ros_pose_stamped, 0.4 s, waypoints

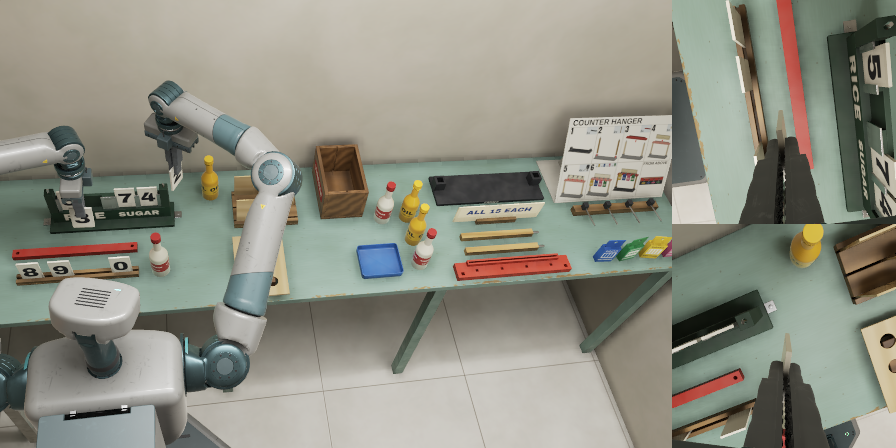R 653 -146 292, 0 0 -100, -51 -86 0, 4. L 564 103 239, -1 5 -100, 100 0 -1, 4. Base. Camera -520 -216 1699, 55 -20 -81, -16 -98 13
right_pose: {position: {x: 0.6530, y: -0.1463, z: 0.2922}, orientation: {x: -0.964, y: 0.266, z: -0.002, w: 0.001}}
right_gripper: {position: 0.0037}
left_pose: {position: {x: 0.5640, y: 0.1026, z: 0.2391}, orientation: {x: -0.708, y: -0.706, z: -0.015, w: 0.019}}
left_gripper: {position: 0.0037}
base: {forward: 0.0000, left: 0.0000, turn_left: 0.000}

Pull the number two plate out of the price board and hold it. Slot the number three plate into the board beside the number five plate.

right_pose: {position: {x: 0.6274, y: -0.2678, z: 0.3069}, orientation: {x: -1.000, y: 0.017, z: 0.000, w: 0.001}}
right_gripper: {position: 0.0000}
left_pose: {position: {x: 0.6811, y: 0.0951, z: 0.2454}, orientation: {x: -0.705, y: -0.705, z: -0.055, w: 0.056}}
left_gripper: {position: 0.0000}
